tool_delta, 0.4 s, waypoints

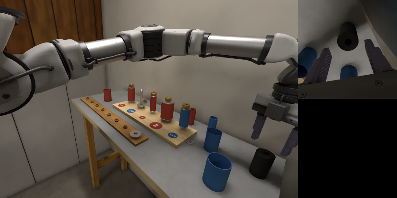R 325 216 293, 0 100 1, 41 1 -91, 57. Base. Camera 327, 2 35 94, 100 -4 0

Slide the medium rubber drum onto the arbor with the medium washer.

R500502551500500500500 B500500500
